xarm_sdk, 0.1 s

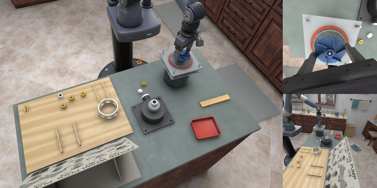R 504 129 1055, 0 0 -100, 40 -91 0, 80. Base. Camera 1113 -317 1782, -51 21 -83, 33 94 3
arm.set_servo_cartesian([504.2, 129.0, 1054.6, 179.9, 0.1, 23.9])
arm.set_gripper_position(619)
base.move(0.0, 0.0, 0.0)

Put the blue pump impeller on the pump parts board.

arm.set_servo_cartesian([503.8, 126.4, 1080.0, 179.9, 0.2, 23.6])
arm.set_gripper_position(583)
base.move(0.0, -0.1, 0.0)
